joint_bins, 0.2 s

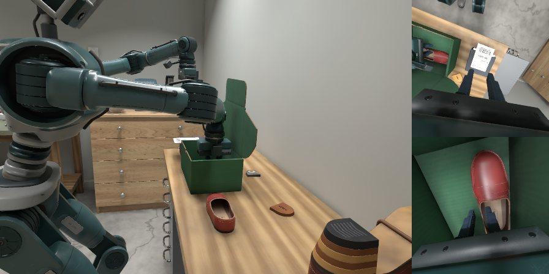R joints 84 13 -102 77 -92 76 -21, 496 -27 24, -1 0 -100, 100 -8 -1, 24. L joints 101 47 -83 97 100 -105 52, 465 225 257, 0 0 -100, 0 100 0, 30. Torso joints 365. Base. Camera 176 -849 387, 32 91 -25, 95 -32 3

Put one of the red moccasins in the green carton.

145 134 129 143 139 136 135 63 128 128 128 128 128 128 128 70 127 128 128 128
